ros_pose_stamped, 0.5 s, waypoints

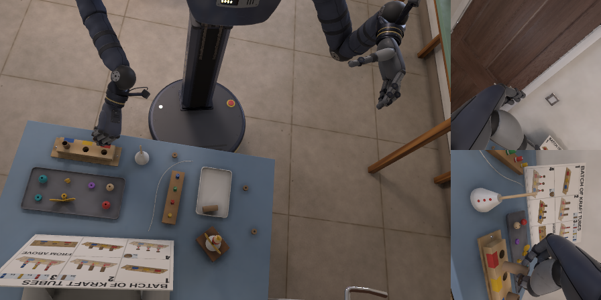R 361 -428 92, 12 -65 -75, 98 17 0, 5, tips 15 33 124, 16 62 125, 7 44 67, -10 41 60, -22 41 54. L 456 249 535, 48 -87 -12, -87 -49 5, 96, tips 15 12 123, 21 -106 124, 4 -106 125, -13 -107 122, -28 -104 102. Camera 849 -274 1194, -35 21 -92, 14 98 17
right_pose: {position: {x: 0.3609, y: -0.4285, z: 0.0917}, orientation: {x: 0.602, y: 0.717, z: -0.225, w: 0.270}}
right_gripper: {position: 0.0053}
right_thumb: {thumb_x: 0.0151, thumb_y: 0.0326, thumb_z: 0.1245}
right_index: {index_x: 0.0156, index_y: 0.0620, index_z: 0.1253}
right_middle: {middle_x: 0.0067, middle_y: 0.0440, middle_z: 0.0670}
right_ring: {ring_x: -0.0097, ring_y: 0.0411, ring_z: 0.0597}
right_little: {little_x: -0.0218, little_y: 0.0408, little_z: 0.0541}
left_pose: {position: {x: 0.4562, y: 0.2486, z: 0.5353}, orientation: {x: 0.654, y: -0.367, z: 0.561, w: 0.351}}
left_gripper: {position: 0.0960}
left_thumb: {thumb_x: 0.0150, thumb_y: 0.0120, thumb_z: 0.1231}
left_index: {index_x: 0.0211, index_y: -0.1056, index_z: 0.1242}
left_middle: {middle_x: 0.0040, middle_y: -0.1062, middle_z: 0.1253}
left_ring: {ring_x: -0.0126, ring_y: -0.1069, ring_z: 0.1215}
left_little: {little_x: -0.0282, little_y: -0.1044, little_z: 0.1022}

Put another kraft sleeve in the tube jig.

right_pose: {position: {x: 0.3682, y: -0.4700, z: 0.0872}, orientation: {x: 0.610, y: 0.710, z: -0.214, w: 0.278}}
right_gripper: {position: 0.0000}
right_thumb: {thumb_x: 0.0153, thumb_y: 0.0372, thumb_z: 0.1235}
right_index: {index_x: 0.0163, index_y: 0.0587, index_z: 0.1245}
right_middle: {middle_x: 0.0067, middle_y: 0.0441, middle_z: 0.0669}
right_ring: {ring_x: -0.0098, ring_y: 0.0416, ring_z: 0.0592}
right_little: {little_x: -0.0216, little_y: 0.0408, little_z: 0.0537}
left_pose: {position: {x: 0.4561, y: 0.2488, z: 0.5353}, orientation: {x: 0.654, y: -0.367, z: 0.561, w: 0.351}}
